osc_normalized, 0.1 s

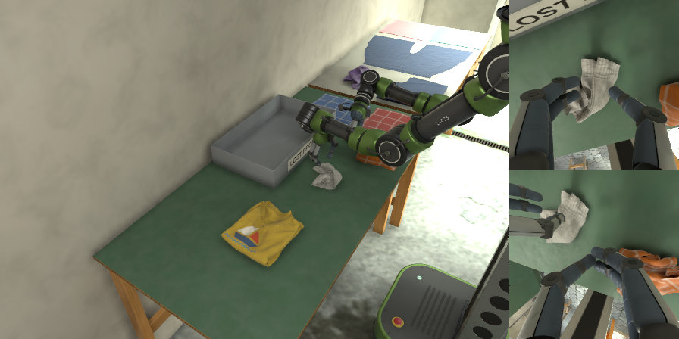R 540 -80 110, -4 38 -92, 12 -92 -38, 0, tips 0 -7 145, 12 4 147, -12 6 146. L 599 37 70, -2 -5 -100, -38 -92 6, 41, tips 0 30 145, 12 -28 146, -12 -28 146. Base. Camera 53 1164 1004, 49 -61 -62, -80 -59 -4

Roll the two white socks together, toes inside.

[0.002, -0.022, 0.003, 0.020, 0.001, -0.042, 1.00, 0.000, 0.018, -0.008, 0.000, -0.013, -0.007, 0.000, -0.015, -0.006, 0.002, -0.019, -0.047, 0.012, -0.004, -0.015, 0.33, 0.000, 0.000, 0.000, 0.000, 0.000, 0.000, 0.000, 0.000, 0.000, 0.000, 0.000, 0.000]
